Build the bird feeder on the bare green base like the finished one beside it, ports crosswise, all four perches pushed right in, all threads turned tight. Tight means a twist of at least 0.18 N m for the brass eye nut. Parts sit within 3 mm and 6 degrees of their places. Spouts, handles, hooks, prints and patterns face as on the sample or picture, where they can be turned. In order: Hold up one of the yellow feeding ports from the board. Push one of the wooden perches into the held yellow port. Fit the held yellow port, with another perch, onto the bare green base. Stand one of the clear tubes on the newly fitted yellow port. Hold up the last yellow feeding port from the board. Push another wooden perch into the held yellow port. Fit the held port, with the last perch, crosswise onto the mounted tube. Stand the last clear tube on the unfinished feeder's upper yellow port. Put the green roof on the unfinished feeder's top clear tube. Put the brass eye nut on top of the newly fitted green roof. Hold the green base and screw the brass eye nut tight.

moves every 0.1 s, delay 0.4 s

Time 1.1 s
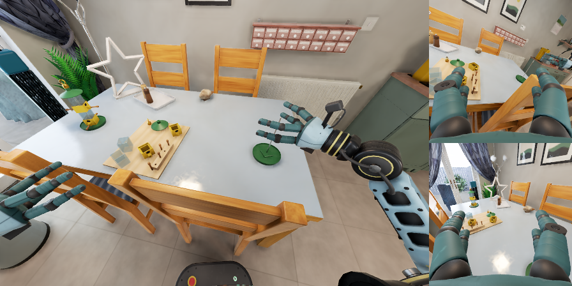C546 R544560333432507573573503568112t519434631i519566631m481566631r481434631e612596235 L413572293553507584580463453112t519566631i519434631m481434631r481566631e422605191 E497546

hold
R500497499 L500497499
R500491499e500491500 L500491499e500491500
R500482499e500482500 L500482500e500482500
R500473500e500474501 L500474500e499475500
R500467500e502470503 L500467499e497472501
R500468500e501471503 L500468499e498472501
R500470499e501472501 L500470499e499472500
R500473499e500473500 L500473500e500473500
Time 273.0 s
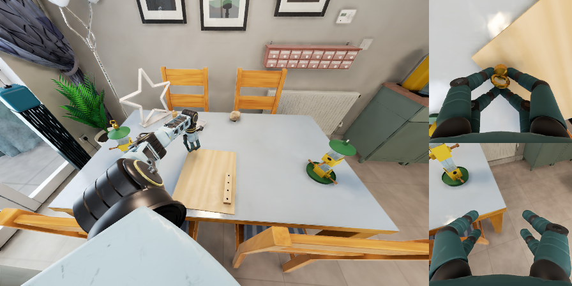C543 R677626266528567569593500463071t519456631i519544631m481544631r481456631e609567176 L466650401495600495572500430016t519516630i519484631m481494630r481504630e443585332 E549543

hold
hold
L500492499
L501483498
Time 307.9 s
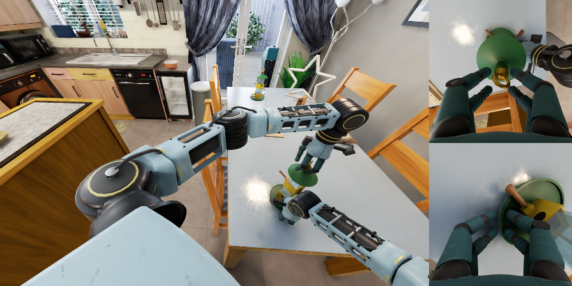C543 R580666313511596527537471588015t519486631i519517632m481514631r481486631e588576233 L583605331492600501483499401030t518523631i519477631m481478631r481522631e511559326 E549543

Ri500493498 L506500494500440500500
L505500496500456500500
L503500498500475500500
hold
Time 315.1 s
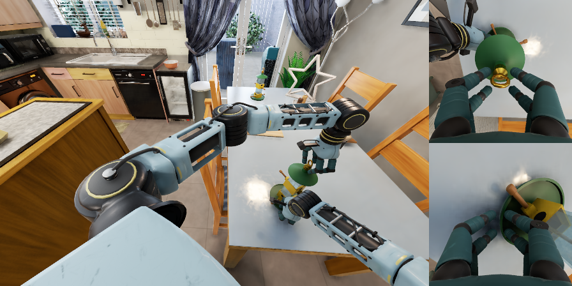C543 R580665313511596527537471588012t519486631i519514631m481515632r481486631e588575233 L591605331508600501480500598030t519523631i519477631m481477631r481523631e511556327 E549543

L490500503501425500500
L489500501500424500500
Ri500502500 L489500499500424500500
L489500497500424500500
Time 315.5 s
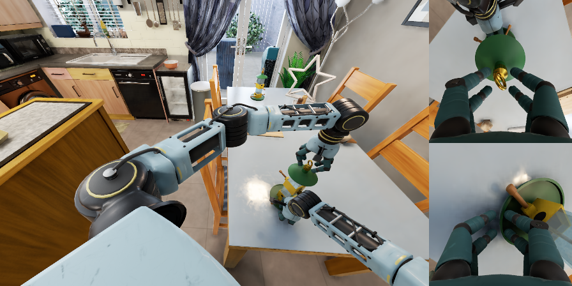C543 R580665313511596527537471588012t519486631i519514631m481515631r481486631e588575233 L589605334503600507413500549030t519523631i519477631m481477631r481523631e511556327 E549543

L490500495501425500500e500501499
L492500493501425500500
L494500491501425500500
Ri500500501m500502501 L496500489500424500500
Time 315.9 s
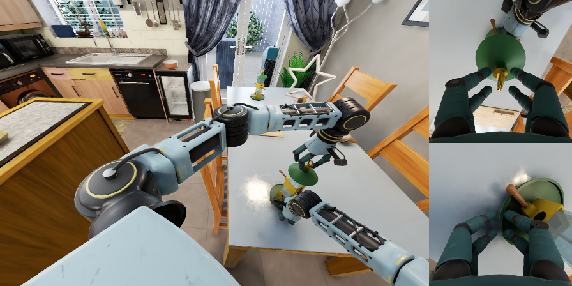C543 R580665313511596527537471588012t519486631i519514631m481515631r481486631e588575233 L585605334497600507406499467030t519523631i519477631m481477631r481523631e511556326 E549543

Ri500499500 L498501489500424500500
L500500489500424500500e501506498
L502500490501424500500e501505498
L504500490501425500500e501505498
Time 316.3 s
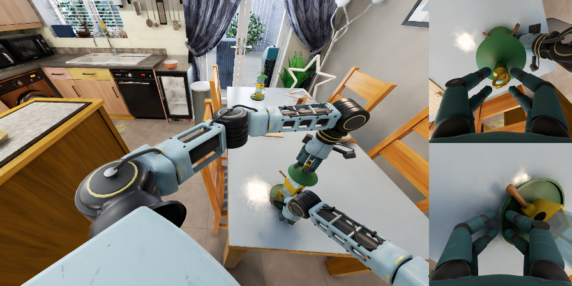C543 R580666313511596527537471588014t519486631i519515631m481515631r481486631e588575233 L583605332492600503462500407030t519523631i519477631m481477631r481523631e511558326 E549543

Ri500499500 L505500491500430500500e501504499
L506500493500441500500e501504498
Ri500498500 L505500496500457500500e501503498
Rm500501502 L503500498500475500500e501500499
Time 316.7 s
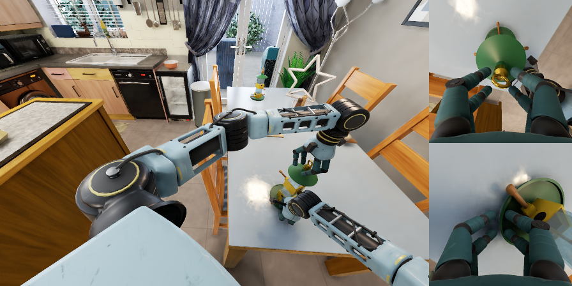C543 R580666313511596527537471588013t519486631i519515631m481514631r481486631e588576233 L583605328492600496545500411030t519523631i519477631m481477631r481523631e511560325 E549543

hold
hold
Ri500498500
Rm500502502
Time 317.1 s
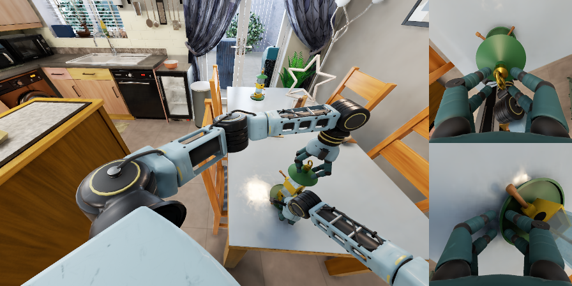C543 R580666313511596527537471588013t519486631i519515631m481514631r481486631e588575233 L585605326496600493589500455030t519523631i519477631m481477631r481523631e511561325 E549543

Lt500495500i500505500m500505500r500495500
Lt500491500
Ri500497500 Lt500496500i500505500m500505500r500495500
Lt500496500i500505500m500505500r500495500
Ri500497499 Lt500499499i500502499m500502499r500498499
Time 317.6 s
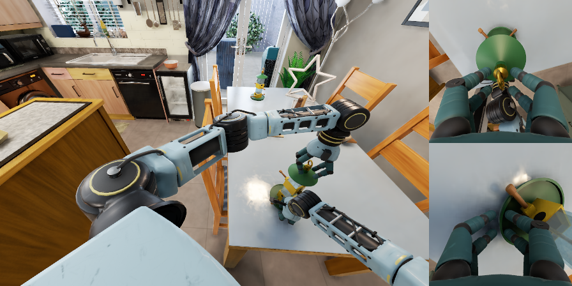C543 R580665313511596527537471588013t519486631i519515631m481514631r481486631e588575233 L585605326496600492592500460030t519523631i519477631m481477631r481523631e511560325 E549543

Lt500492497i500511496m500510496r500489496
Lt500486494i500520491m500519491r500481491
Lt500483493i500524488m500522489r500478489
L499500500500502500500m500515493r500485492
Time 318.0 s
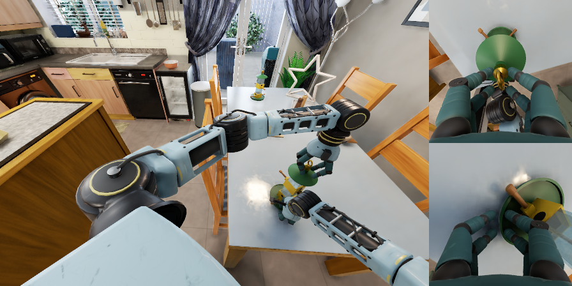C543 R580665313511596527537471588013t519486631i519515632m481514631r481486631e588575233 L585605326496600492592500460019t519518631i519482631m481483631r481516631e511560325 E549543

L498500501500513500500i500524489
L496500502500527500500m500512494
Rm500503501 L494500504500545500500
Ri500498499 L493500507500560500500
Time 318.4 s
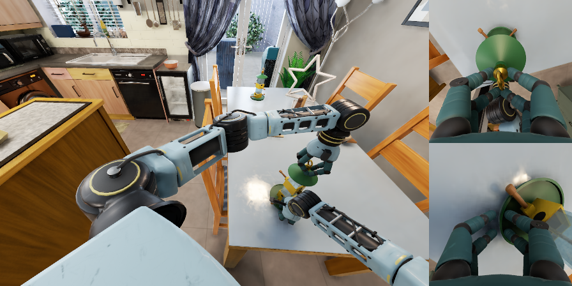C543 R580665313511596527537471588012t519486631i519514631m481514631r481486631e588575233 L585605326496600492592500460016t519516630i519484630m481494626r481505627e511561325 E549543

L494500509500569500500
L495500510500574500500
L497500511500575500500e499491502
L500500511501576500500
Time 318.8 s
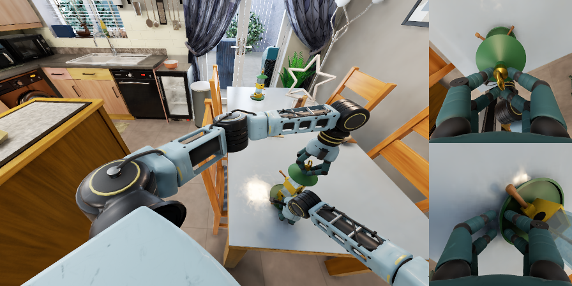C543 R580665313511596527537471588012t519486631i519514631m481514631r481486631e588575233 L584605327494600494574500432015t519516630i519484630m481494627r481505627e511560326 E549543

L502500511501575500500
L504499510500575500500
L506500509500576500500
L508500508500576500500
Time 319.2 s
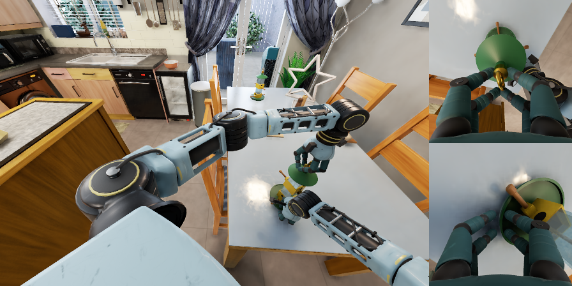C543 R580665313511596527537471588013t519486631i519515631m481514631r481486631e588575233 L582605330492600500501500400015t519516630i519484630m481494627r481505627e511558326 E549543

Rm500502502 L509499505500576500500e502495500
L510499503501575500500e502494500
L511499501501575500500
Ri500497500 L511500499501576500500
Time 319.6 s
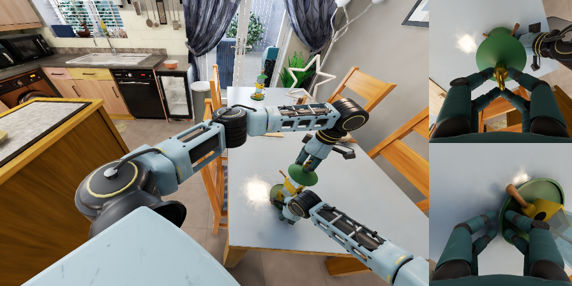C543 R580665313511596527537471588013t519486631i519515631m481515631r481486631e588575233 L584605333495600506425501434015t519516630i519484630m481494627r481505627e510557327 E549543

L510500496500576500500
L509500494500576501500
L507500492500576501500
L506499491501576500500e500498500
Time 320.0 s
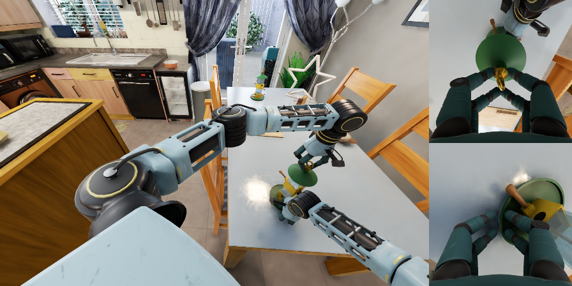C543 R580666313511596527537471588013t519486631i519514631m481514631r481486631e587576233 L587606334502600508401501512015t519516630i519484630m481494627r481505627e510557327 E549543

L503499490500576500500e501497500
L501499489500575500500e500497500
L499500489500575500500
Ri500498499 L497500489501575500500
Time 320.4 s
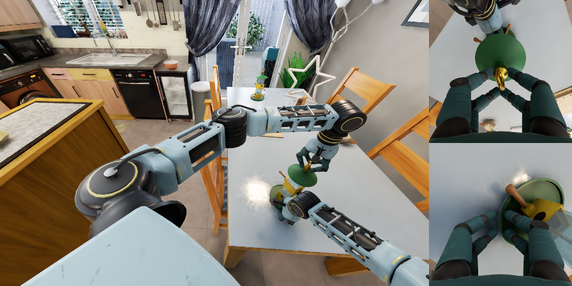C543 R580666313511596527537471588012t519486631i519514631m481514631r481486631e588576233 L590606333507600504444500583015t519516630i519484630m481494627r481505627e510557327 E549543

L495499490501576500500
L493499491500574500500
L492500494500565500500
L493500496500553500500e501498499
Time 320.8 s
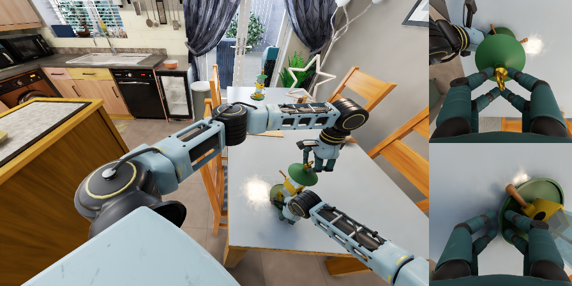C543 R579665313511596527537471588012t519486631i519514631m481514631r481486631e588575233 L591605329508600498525500597015t519516630i519484631m481494627r481505627e510555327 E549543

Ri500499500 L495499498500534500500
L497499499500518500500
hold
hold
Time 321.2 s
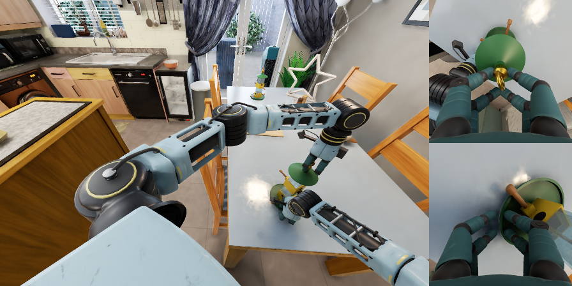C543 R580665313511596527537471588012t519486631i519513631m481514631r481486631e588575233 L589605326504600493586500550015t519516630i519484631m481494627r481505627e510556327 E549543

hold
Ri500500501
hold
hold
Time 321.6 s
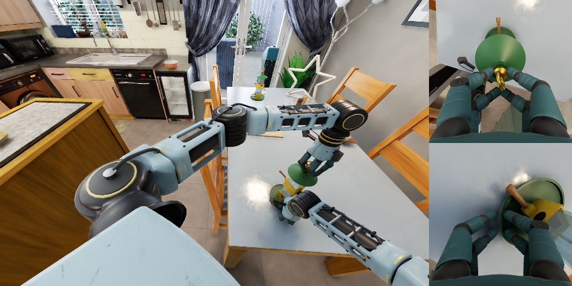C543 R580666313511596527537471588012t519486631i519513631m481514631r481486631e588576233 L588606326503600492595500530015t519516630i519484631m481494627r481505627e510556327 E549543

Rm500502501
hold
Ri500501500
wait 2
Lt500492497i500513495m500506497r500493497
Lt500499500i500499500m500501500r500501500
Lt500502500i500498500m500498500r500502500
Ri500501501 Lt500504500i500496500m500496500r500504500
L499499499t500504500i500496500m500495500r500504500
Li500497500r500503500
Rm500501501 Li500498500m500492502r500508502
Ri500502501 L500500500t500501500m500491503r500509503
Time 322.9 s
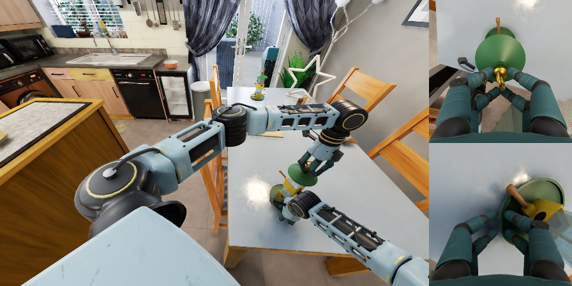C543 R580666313511596527537471588012t519486631i519514631m481515631r481486631e588576233 L588605326503600492595500530020t519518630i519482631m481493627r481508627e510556327 E549543

L501500501500493500500i500499500m500491503r500509503
L503500501500481500500t500501500m500493502r500507502
L505500503500464500500
L506500504500447500500t500501501m500497501r500503501
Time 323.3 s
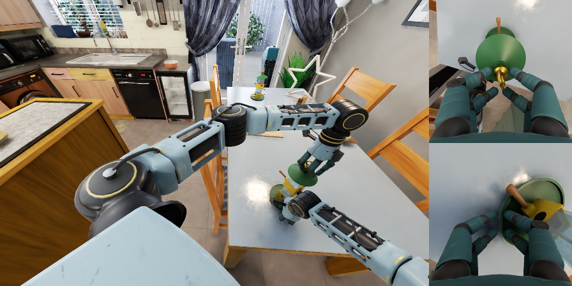C543 R580666313511596527537471588012t519486631i519514631m481515631r481486631e588576233 L588605326503600492595500530026t519521630i519478631m481486628r481513628e510556327 E549543

L506500506500435500500e500499500
L506500508500429500500e501498499
L504500510500426500500e502498499
Rm500500501 L502500511500425500500e500499499
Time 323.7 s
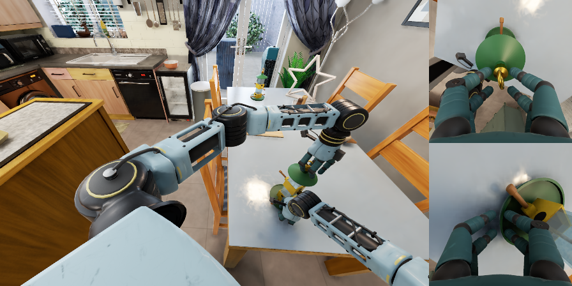C543 R580666313511596527537471588012t519486631i519514631m481515631r481486631e588576233 L589605326505600493585500552028t519522630i519478631m481479630r481521630e510556327 E549543

L500501510500425500500e500499499
L498500510500425499500
Ri500503502 L496500510500425499500
L494500509500425499500
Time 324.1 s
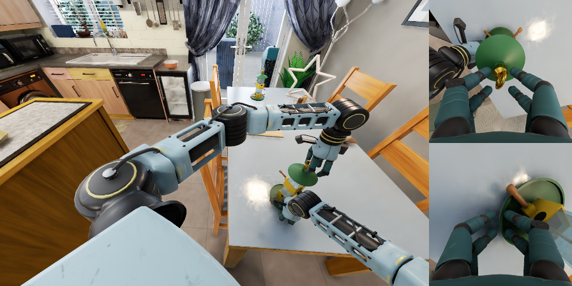C543 R580666313511596527537471588012t519486631i519514631m481515631r481486631e588576233 L591605329508600498523500597029t519523631i519478631m481478631r481522631e510556327 E549543

L492500507500425500500
L491500505500426500500
Rm500499501 L490500503500426500500e502500498
L489500501500425499500e500499500
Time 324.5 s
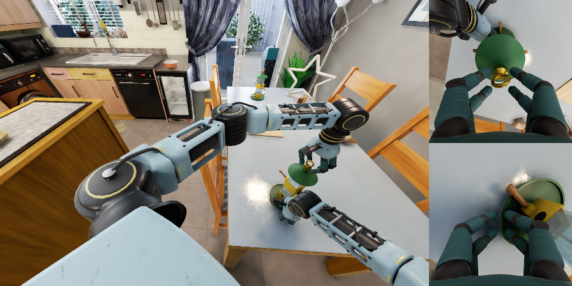C543 R580665313511596527537471588012t519486631i519514631m481515631r481486631e588575233 L590605333507600505442500582029t519523631i519478631m481478631r481522631e510555327 E549543

L489500499500425499500
L489500497500425499500
L490501495499425500500
L492500493499425500500
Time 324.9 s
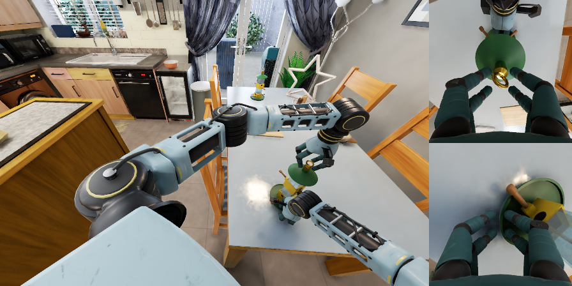C543 R580665313511596527537471588012t519486631i519514631m481515631r481486631e588575233 L587605334501600508401500512029t519523631i519478631m481477631r481522631e510556327 E549543

L494501491500425500500e501502498
Ri500504501 L496500490500426500500
Rm500499500 L497500490500431500500
L499500491499441500500
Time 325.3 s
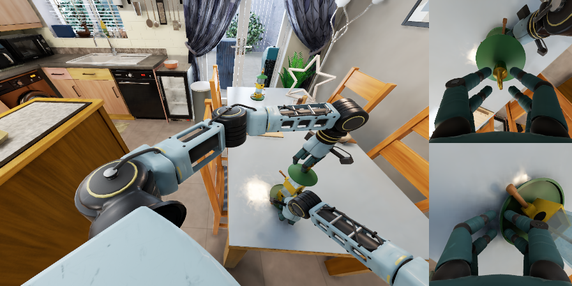C543 R580666313511596527537471588012t519486631i519514631m481515632r481486631e588575233 L584605333495600506425500434029t519523631i519478631m481477631r481522631e511558327 E549543

L500500494500457500500
L500500497500475500500
hold
hold
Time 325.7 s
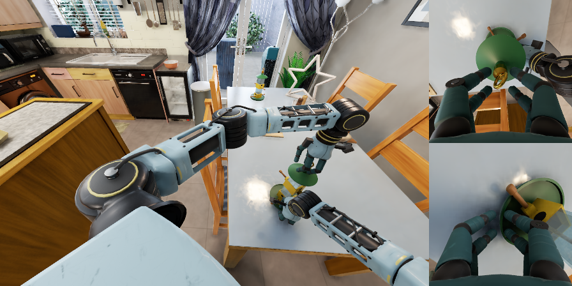C543 R580665313511596527537471588012t519486631i519514631m481515631r481486631e588575233 L582605330492600500497500400029t519523631i519478631m481477631r481522631e511558327 E549543

Ri500504501
hold
Rm500498500
hold
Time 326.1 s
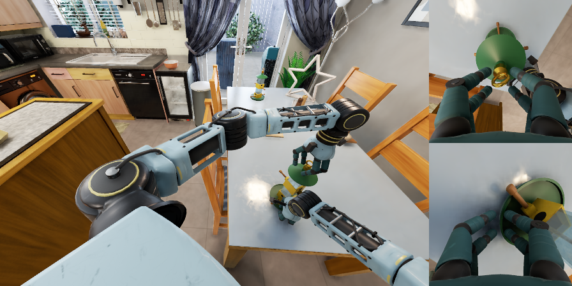C543 R580666313511596527537471588012t519486631i519514631m481515631r481486631e588575233 L582605329492600498526500403029t519523631i519478631m481477631r481522631e511559326 E549543

L500501499
Ri500505502
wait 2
Lt500494500i500505500m500505500r500495500
hold
Lt500494500r500495500
Lt500496500i500505500m500505500r500495500
Rm500497501 Lt500497499i500504499m500503499r500496499
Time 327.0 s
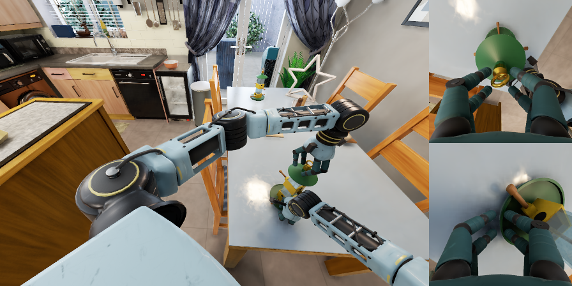C543 R580666313511596527537471588012t519486631i519514631m481515631r481486631e588575233 L582605329492600498526500403027t519522631i519478631m481478631r481522631e511559326 E549543

Lt500491496i500514495m500512495r500488495
Ri500505502 Lt500485493i500522490m500520491r500480491
Lt500483493i500525488m500521490r500480490
Ri500498499 L500500501500502500500t500483493i500526488r500485493
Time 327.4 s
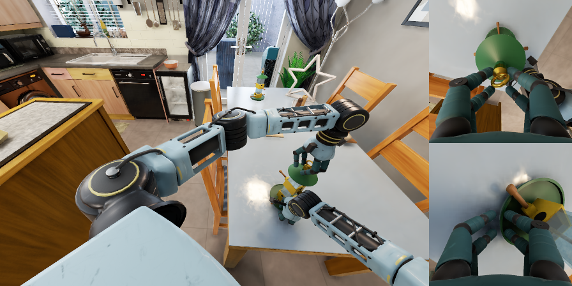C543 R580666313511596527537471588012t519486631i519514631m481515631r481486631e588575233 L582605329493600498526500403018t519517632i519482631m481484631r481516631e511559326 E549543

Ri500496499 L499500502500513500500r500487493
Rm500498500 L499500505500527500500i500525488m500512494
L500500507500546500500r500488494
Ri500498499 L501500510500561500500
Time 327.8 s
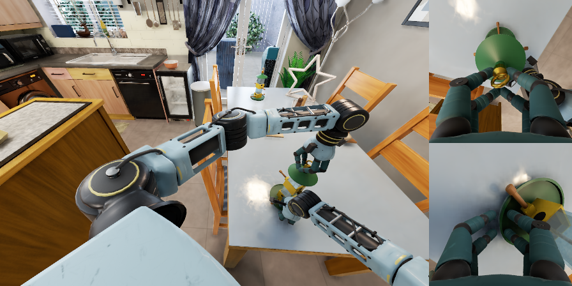C543 R580665313511596527537471588016t519486631i519518632m481514631r481486631e588575233 L582605329492600498525500403015t519515631i519483631m481494627r481505627e511559326 E549543

L504500510500571500500t499484493i500524489e502493499
Ri500497499 L506500510500575500500e503493499
L508500509500576500500i500523489m500511494r500489494e503493499
L509500507500576500500e501493500
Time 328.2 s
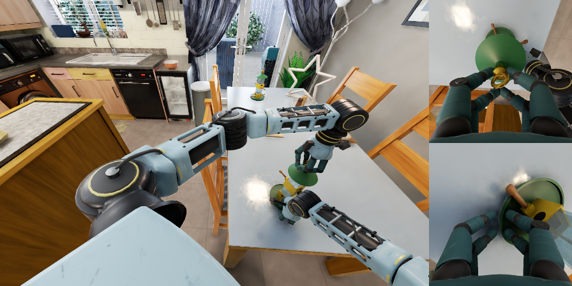C543 R580665313511596527537471588014t519486631i519516632m481514631r481486631e588575233 L582605331492600501483500401015t519515631i519484631m481494627r481505627e511559326 E549543

Ri500497499 L511500505501577500500
L512500503501577500500
Rm500499501 L512500500501577500500
Ri500497499 L512500498500576500500
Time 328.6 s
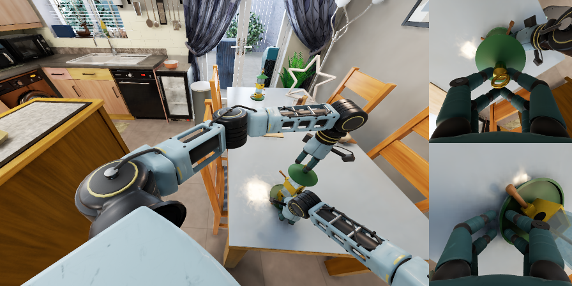C543 R580666313511596527537471588014t519486631i519516631m481514631r481486631e588575233 L585605334496600506415500447015t518515631i519484631m481494627r481505627e511557326 E549543

Ri500497499 L511500495500576500500
L510500493500577500500e500498499
L508500491500577500500
L506500489500577500500
